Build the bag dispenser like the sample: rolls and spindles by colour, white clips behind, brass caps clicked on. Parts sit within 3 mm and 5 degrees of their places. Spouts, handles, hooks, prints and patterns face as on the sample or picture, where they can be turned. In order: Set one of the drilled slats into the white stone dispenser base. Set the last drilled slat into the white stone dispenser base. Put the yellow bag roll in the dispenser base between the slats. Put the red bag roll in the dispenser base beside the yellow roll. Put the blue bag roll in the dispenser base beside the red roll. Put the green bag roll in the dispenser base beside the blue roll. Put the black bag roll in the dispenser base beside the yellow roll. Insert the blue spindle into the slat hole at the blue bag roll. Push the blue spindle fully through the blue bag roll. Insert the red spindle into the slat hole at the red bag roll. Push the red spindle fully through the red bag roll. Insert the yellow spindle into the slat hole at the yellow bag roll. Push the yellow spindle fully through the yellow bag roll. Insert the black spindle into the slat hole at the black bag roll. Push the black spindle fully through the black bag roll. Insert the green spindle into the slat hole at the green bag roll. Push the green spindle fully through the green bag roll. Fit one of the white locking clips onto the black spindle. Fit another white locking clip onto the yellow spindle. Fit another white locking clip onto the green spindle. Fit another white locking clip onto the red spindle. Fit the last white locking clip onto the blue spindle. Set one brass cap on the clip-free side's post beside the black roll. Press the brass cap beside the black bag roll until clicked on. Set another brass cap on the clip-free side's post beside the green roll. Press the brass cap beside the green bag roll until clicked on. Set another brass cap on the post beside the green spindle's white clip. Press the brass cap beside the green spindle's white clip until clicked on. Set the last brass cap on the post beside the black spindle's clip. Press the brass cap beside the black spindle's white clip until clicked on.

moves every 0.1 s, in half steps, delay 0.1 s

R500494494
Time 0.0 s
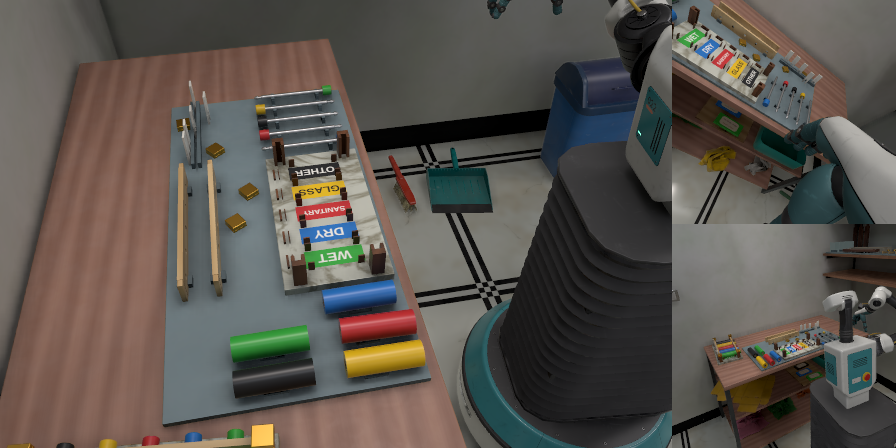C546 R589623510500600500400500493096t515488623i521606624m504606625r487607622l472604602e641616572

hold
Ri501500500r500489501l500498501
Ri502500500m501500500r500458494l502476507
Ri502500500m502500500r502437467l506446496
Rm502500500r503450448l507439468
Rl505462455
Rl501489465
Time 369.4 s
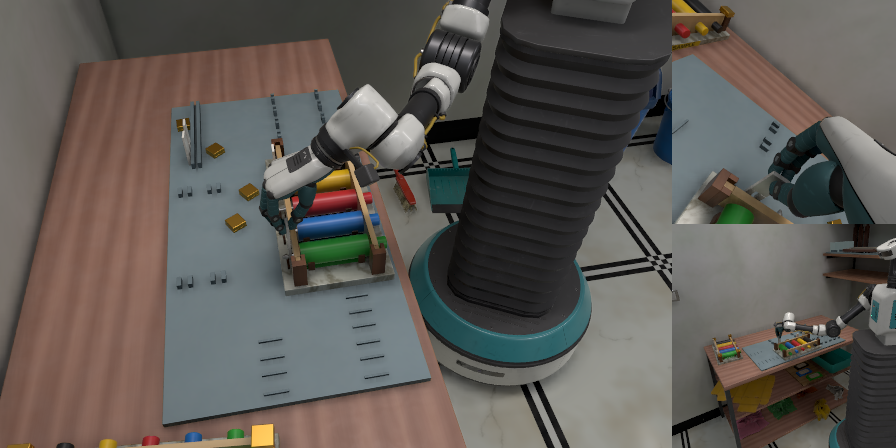C546 R479667413487599496403486478000t515540624i524555625m508554626r490543556l478542550e553636487

R504510501
R504506501
R503510503
R503514503
R503516503
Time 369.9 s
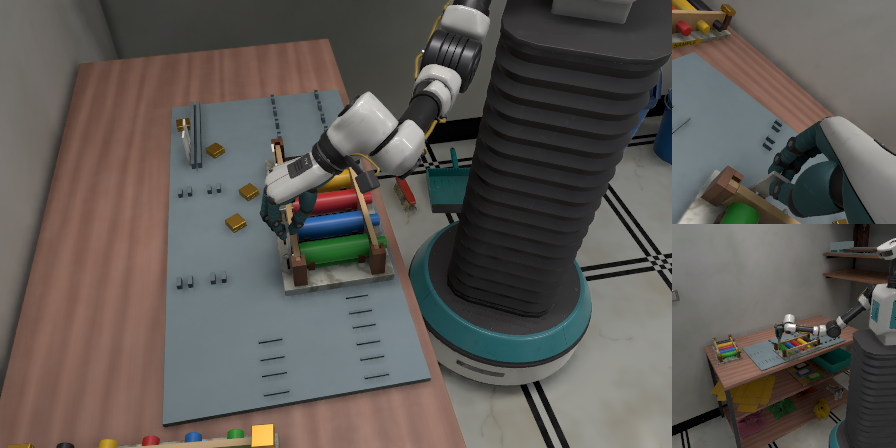C546 R480669413487599496403486478000t515540624i524555625m508554625r490543556l478542550e553636487

hold
hold
hold
R499510502503500490500t502522490m498488494
R494514500504502483500
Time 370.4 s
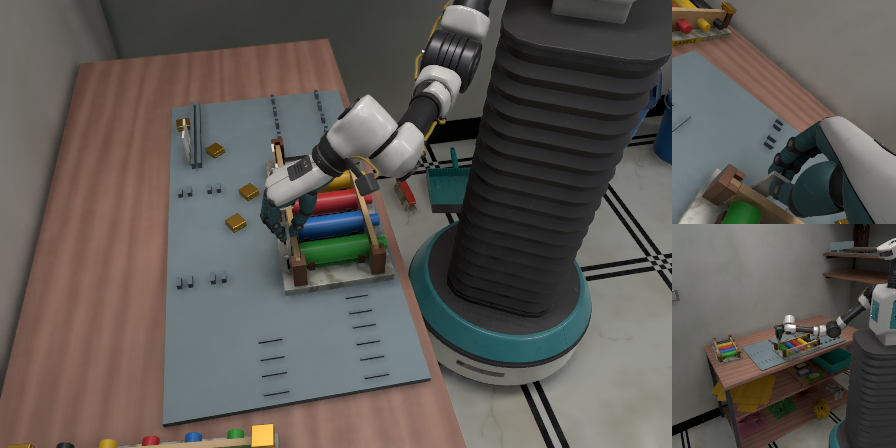C546 R479670413488599496403488478000t515540624i524555625m508554625r490543556l478542550e552636487

R493516502504502483500
R496518502502502489500m497488494
R502518501502500494500
R506516502
hold
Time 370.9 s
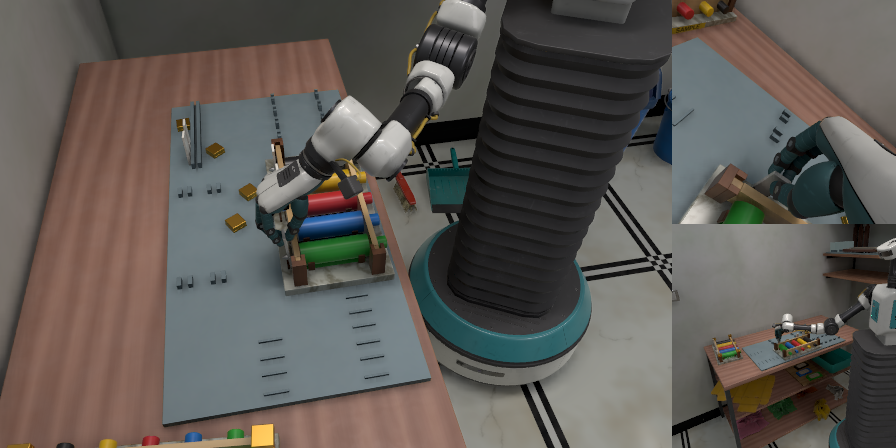C546 R478672412497600498402496479000t515540624i524555625m506554625r490543556l478542550e550633485

hold
hold
R507508504499500504500
R512510505499500510500
R515512505498500514500
R515514505500500513500
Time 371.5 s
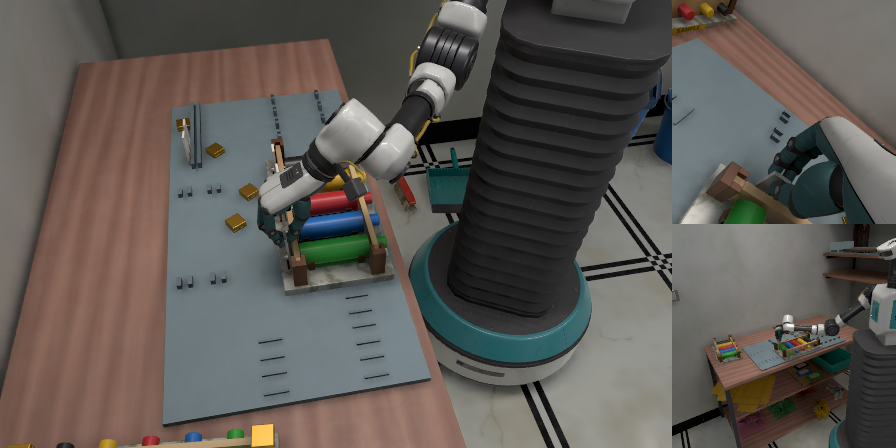C546 R479673413490599497403490479000t515540624i524555625m506554625r490543556l478542550e552635487

R509514505499500507500
hold
hold
R503504503
R503496503t503522491i497490495
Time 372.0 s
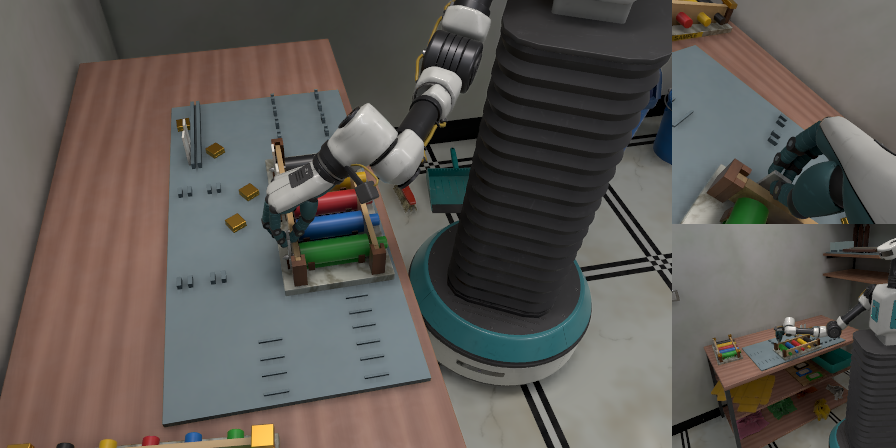C546 R480673413487599496403486479000t515541624i524555625m506554625r490543556l478542550e553637488

R502496501
Rt502517494i498492497m499491496
Rt501506498i500497499m500497498
Rt500499500i501501501m500501500
Rt500497500i500503500m500503500
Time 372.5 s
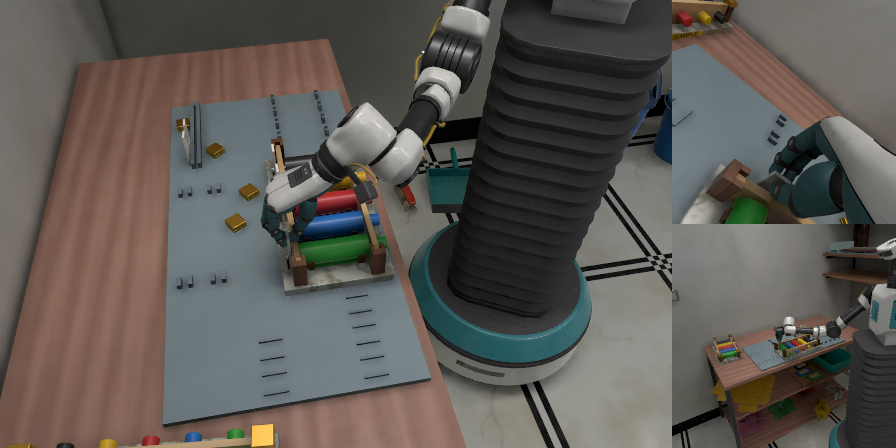C546 R480673413487599497403487479002t515539624i524556625m506555626r490543556l478542550e553637487

Rt500495500i500505500m500505500
Rt500494500i500505500m500506500r500498503l500498504
Rt500496500i500503500m500503500r500497504l500499503
R504494501r500499505l501498506
Ri500499500r500499503l501499503
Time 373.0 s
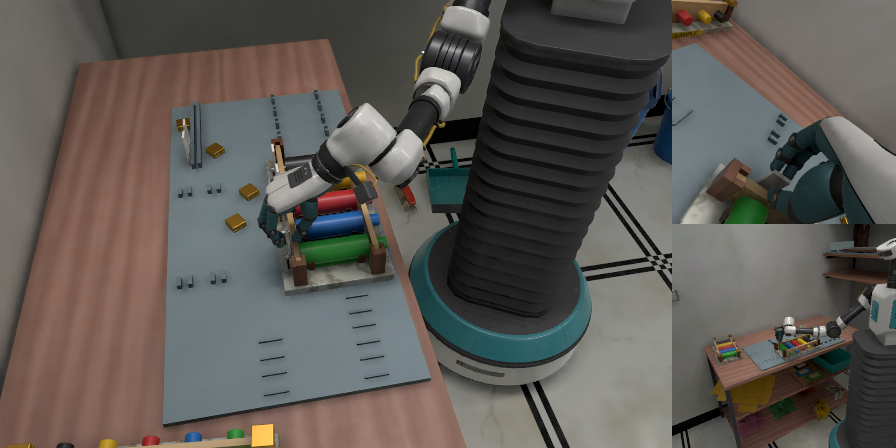C546 R480673413487599497403487479013t515533624i524561625m506561626r490541561l478540555e553637487

hold
Rr500500502l500500502
Rr500500502
Rr500500502
Rr500500502l500500502
Rr500500502
Rr500500502l501500501
R502494504
hold
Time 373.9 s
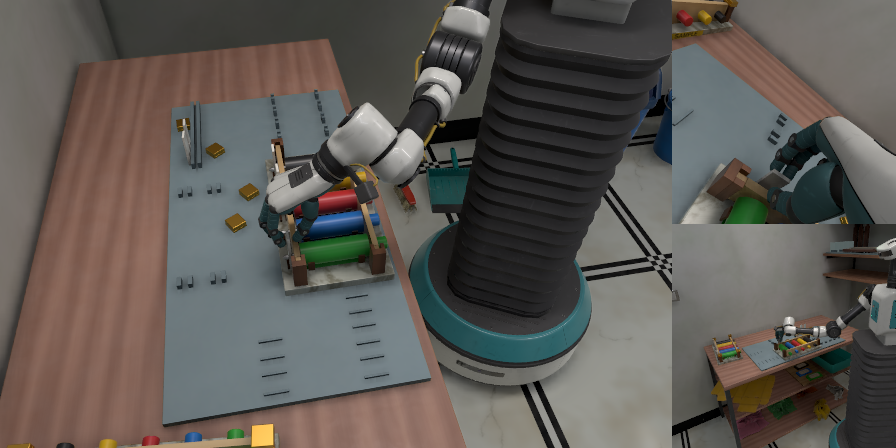C546 R480673413487599497403487479013t515533624i524560625m506561626r490540566l479539559e553637488

hold
hold
R498476506t500499500i499501500m501501500
R491458516
R473452540500500500500i500501500
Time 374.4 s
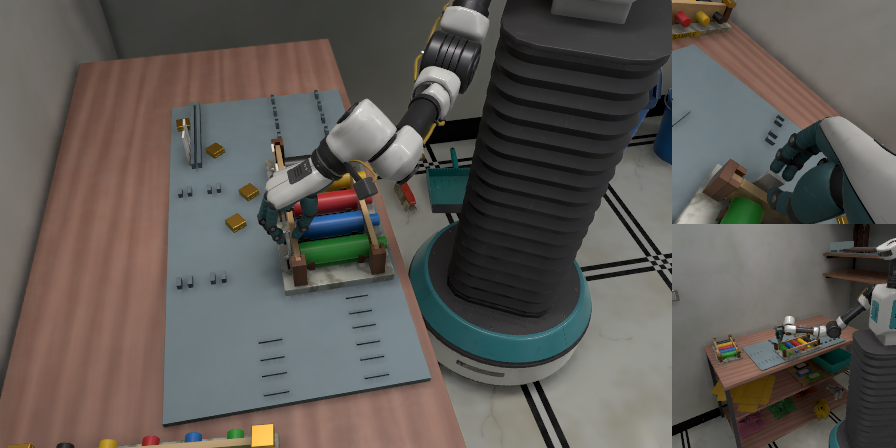C546 R479669414487599497403487479014t515532624i523561625m507561626r490540566l479539559e552637488

R457464566501500498500
R442480582501500496500
R437492588501500496500
R436500590501500496500
R437500588501500496500
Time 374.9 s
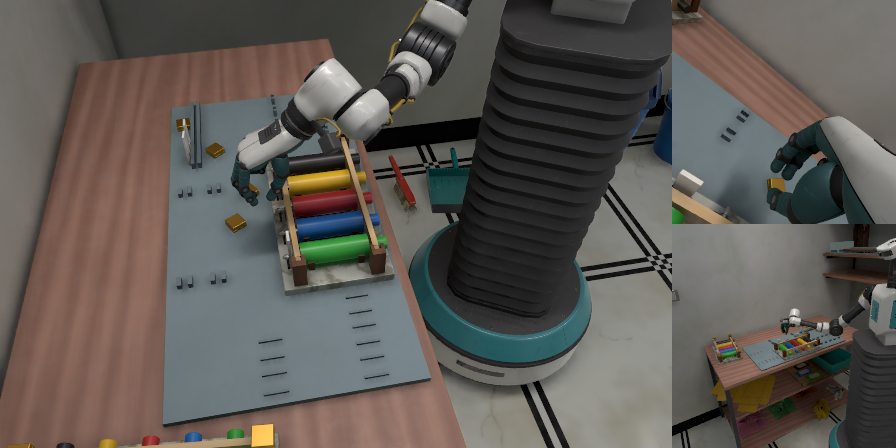C546 R463665436490600497403490479015t515532624i524561625m507562626r490540566l479539559e540640503

R437500588501500496500
R437500591
R437500591503500497500
R436500593501500496500
R436500590501500496500
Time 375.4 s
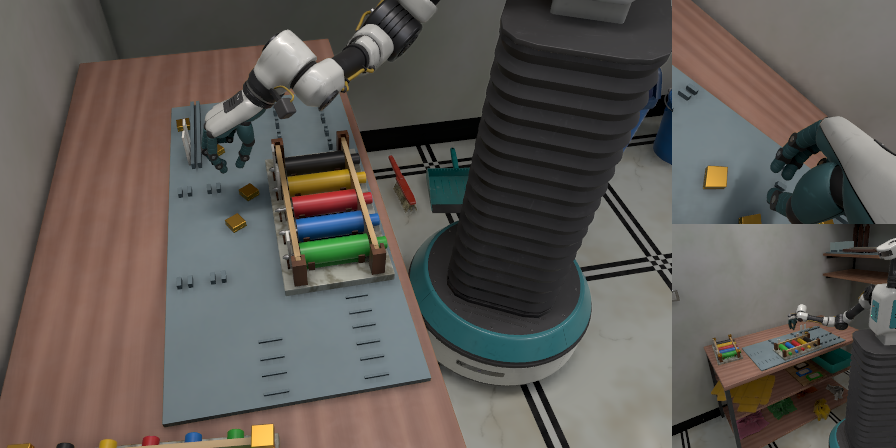C546 R447666459494600498403494478015t515532624i524561625m507562626r490540566l479539559e526637524

R435502591501500496500
R436502590
R437500591500500497500
R439500590501500496500
R436500590
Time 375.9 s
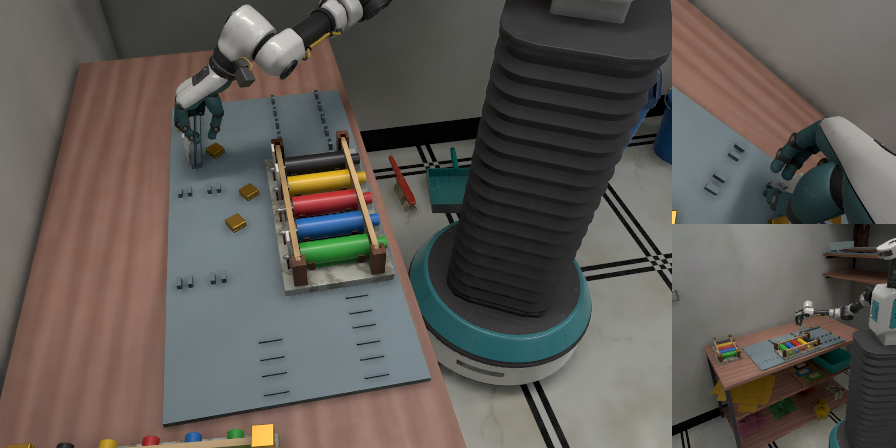C546 R432668479497600499402497478015t515532624i524561625m507562626r490540566l479539559e515625544

R441500584501500496500
R449500575
R462498557501500498500
R473498540
R487496521
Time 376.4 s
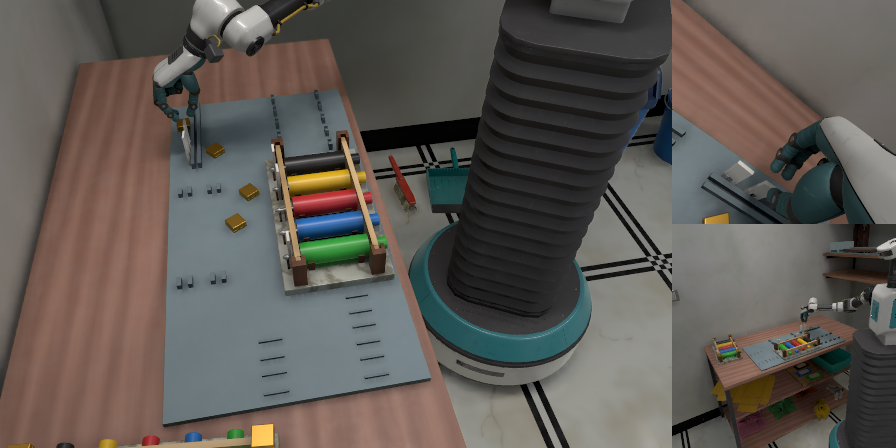C546 R420669496500600500402500478015t515532624i524561625m507562626r490540566l479539559e510616550

hold
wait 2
R504498501
hold
R507506498500502500500
R510518495500504500500
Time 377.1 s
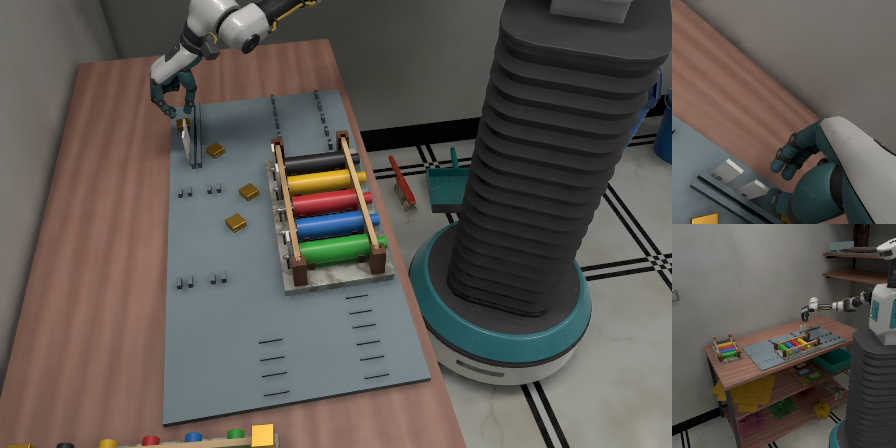C546 R419669497500600500402500478015t515532624i524561625m507562626r490540566l479539559e510616550

R509528492
R507532495500502500500
R505524497
R504514498t500505500i500495500m500494500
R503504500
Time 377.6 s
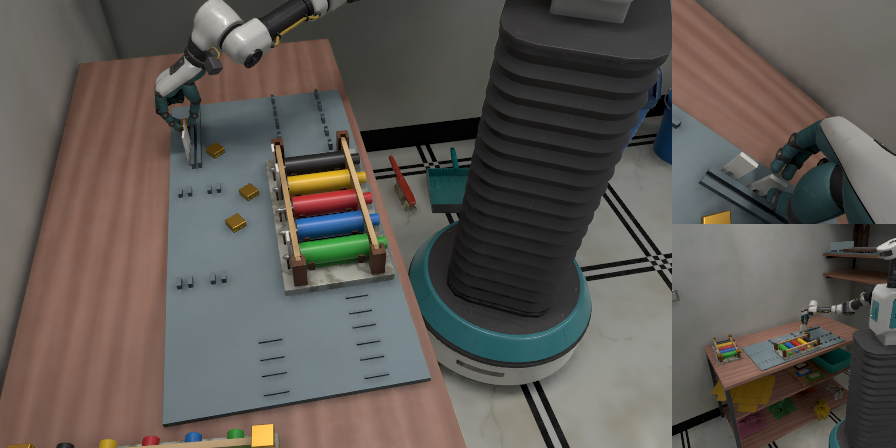C546 R420676495500600500402500480013t515533624i524560626m507560626r490540566l479539559e512621546

Rt500505500i500495500m500494500
R504498501t500505500i500494500m500494500
Rt500504500i500494500m500494500
Rt500501499i499498499m499498499
Rt501509496i498497498m499496497r500500499l500500499
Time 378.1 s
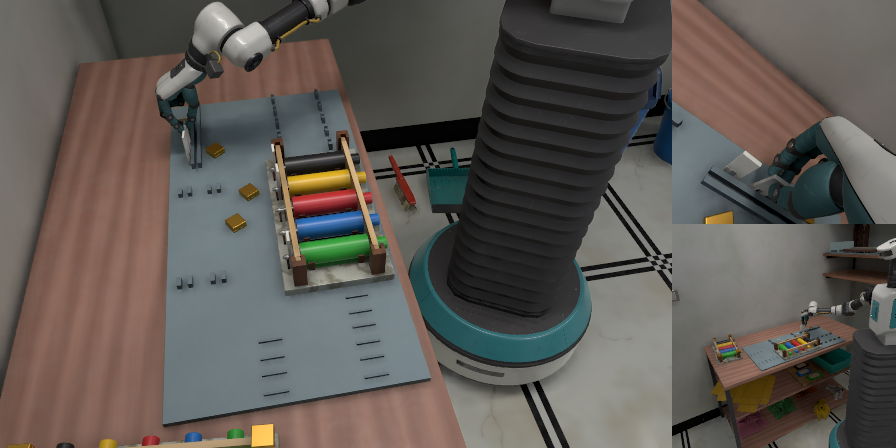C546 R420677495500600500402500480002t515536625i524554626m507553626r490540566l479539559e512621546

Rt502517493i498495497m499494495r500500497l500500497
Rt503520493i498493497m499492496
Rt502518493i498492497m499492496r500500497
Rr500500497l501501498
Rm500491495l501501498
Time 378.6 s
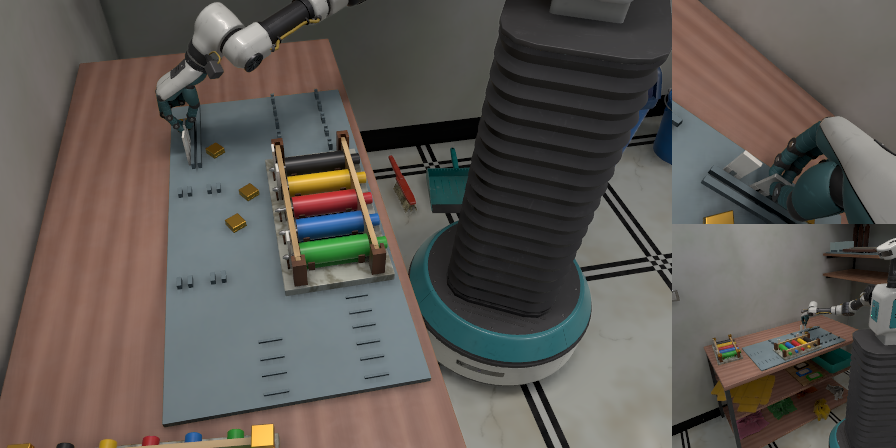C546 R420677495500600500402500480000t515539624i523555625m506554625r490540562l479540556e513622546

Rr500500497l501501498
Rl500500498
Rr500501497l500500498
hold
Rr500501498l500501498
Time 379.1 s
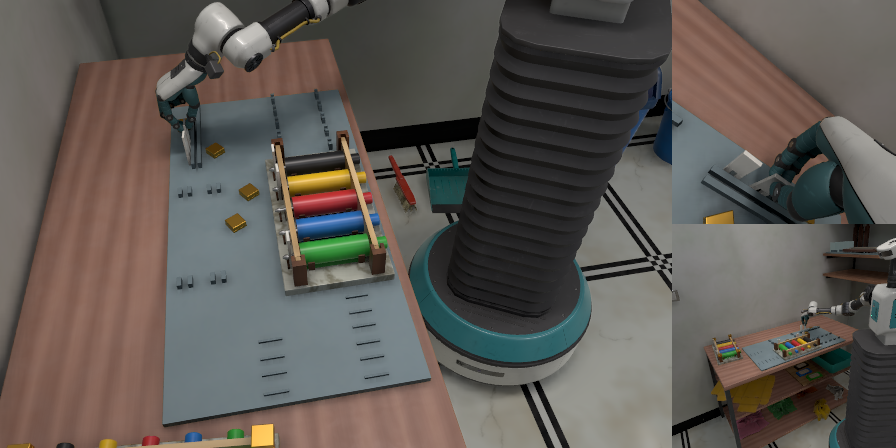C546 R420677496500600500402500480000t515539624i523554625m507553625r490541557l479541552e513622546

hold
R506484500
R507464498r499501499
R519450487
R536446467
R557456446
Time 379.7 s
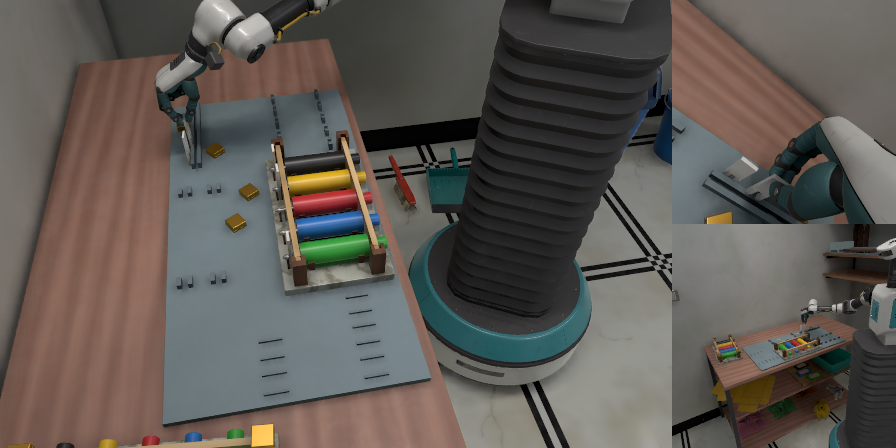C546 R423670493500600500402500480000t515539624i523554625m507553625r490542556l478542551e511618550

R570468431499500502500
R576482423
R578486422t500516494m498491496r500501499
R579486420502502501500
R579484420500502503500
